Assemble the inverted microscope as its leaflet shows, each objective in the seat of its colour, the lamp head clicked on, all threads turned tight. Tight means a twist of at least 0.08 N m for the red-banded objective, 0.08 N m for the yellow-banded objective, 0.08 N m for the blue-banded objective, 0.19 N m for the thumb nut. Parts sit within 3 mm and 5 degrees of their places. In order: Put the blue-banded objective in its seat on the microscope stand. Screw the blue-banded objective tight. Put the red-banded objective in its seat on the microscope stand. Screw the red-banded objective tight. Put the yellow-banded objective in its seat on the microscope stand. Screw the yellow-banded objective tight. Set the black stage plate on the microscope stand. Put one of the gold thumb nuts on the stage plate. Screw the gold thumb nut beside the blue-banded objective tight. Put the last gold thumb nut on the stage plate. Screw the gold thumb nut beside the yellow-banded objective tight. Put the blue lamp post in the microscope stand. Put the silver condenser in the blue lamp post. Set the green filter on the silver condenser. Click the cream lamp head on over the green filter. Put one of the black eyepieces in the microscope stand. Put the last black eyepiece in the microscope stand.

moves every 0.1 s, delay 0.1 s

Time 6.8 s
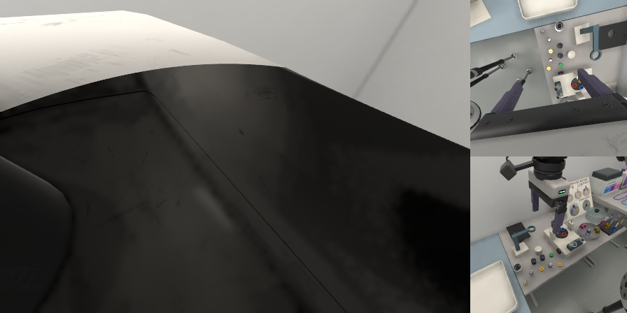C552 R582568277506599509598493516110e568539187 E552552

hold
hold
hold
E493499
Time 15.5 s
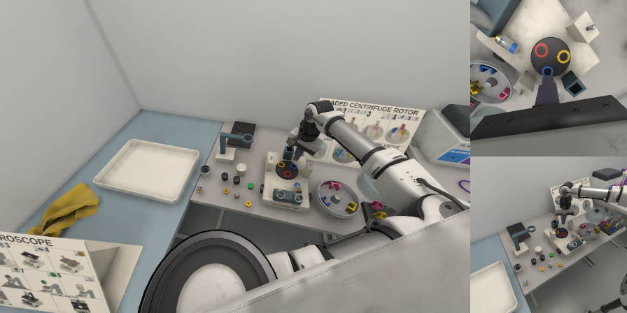C551 R561635362499600500427500569000e579569273 E483550

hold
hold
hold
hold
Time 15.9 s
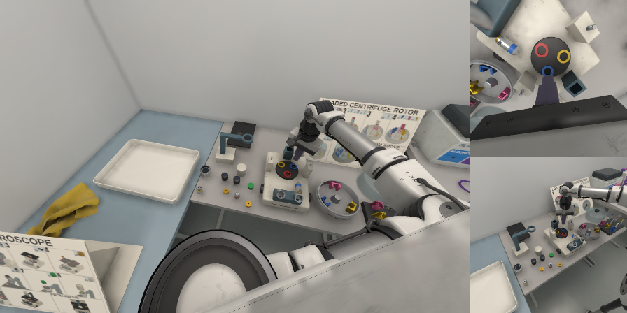C551 R561635362500600500427500569000e579569273 E483550

R491498494499502500540
R481495487498505499540
R469492479498509497540
R460491474497513496540
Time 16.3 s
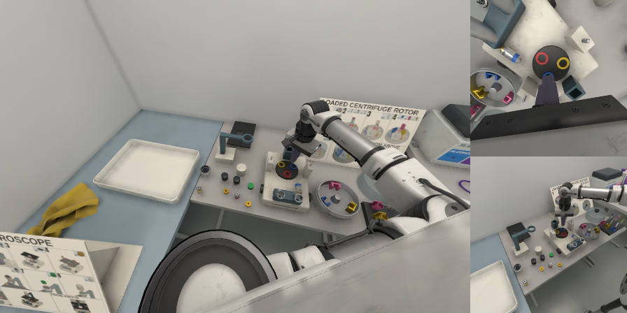C551 R553633357502600498433502574004e579566272 E483550

R456492472496515496540
R455494473496516496500
R455496475496517495500
R455497477497517495500
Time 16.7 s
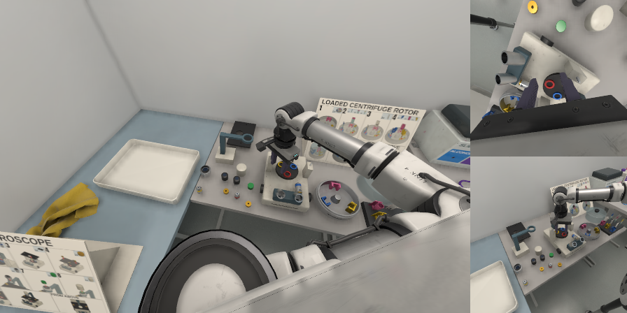C551 R536631347507600493450509586044e578561272 E483550

R455499479497517495500
R456501481497517494500
R457502482497517494500e487494531
R457502483498517494500e484496534
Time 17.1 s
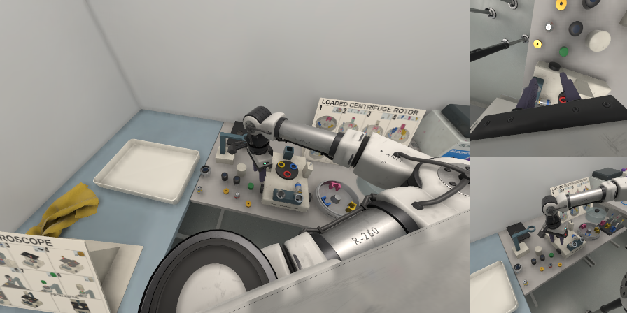C551 R517630338513598487474516595044e574555282 E483550

R456501483498517493500
R455501482498517493500
R454501482499517493500
R453501482499517493500
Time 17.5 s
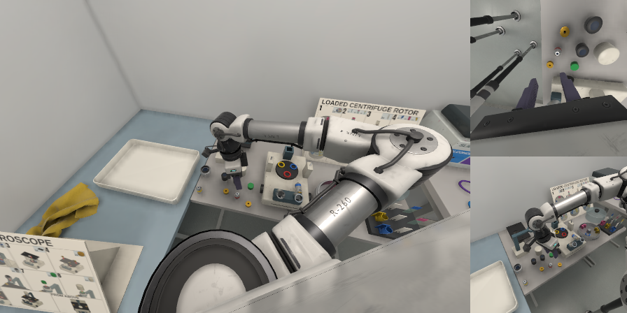C551 R495631329520596480504520598044e562552302 E483550

R452501482499516493500
R452501482499515493500
R457500484500513494500
R464500487500510495500
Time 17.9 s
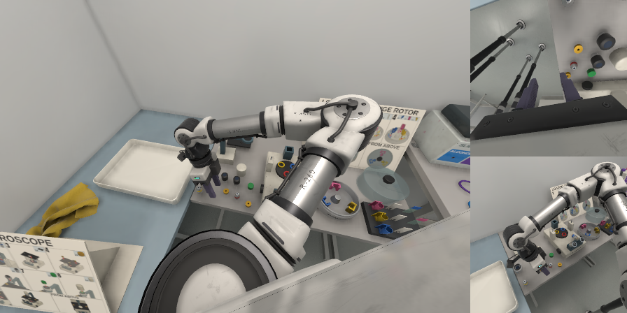C551 R477631322525594475525519595044e549550316 E483550

R474500491500507497500
R482500494500504499500
R491500496
hold
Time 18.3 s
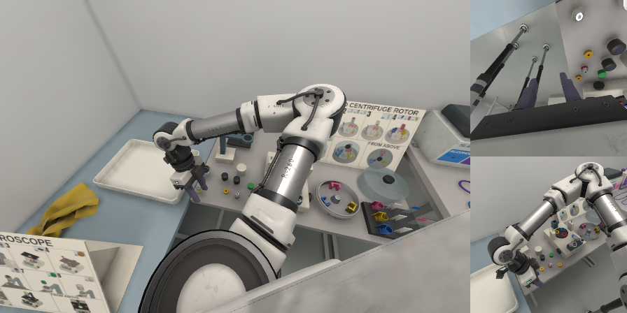C551 R467631319526593473534518592044e538550324 E483550

R500500500500500500500
hold
hold
B501500495
B503499486
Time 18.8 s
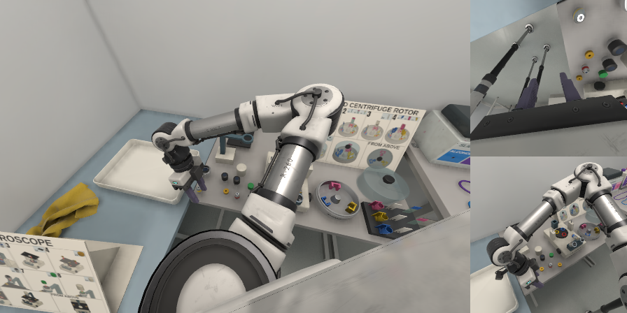C551 R466631319526593473534518592044e537550325 E483550

B504498475
B506496466
B508495457
B510495449
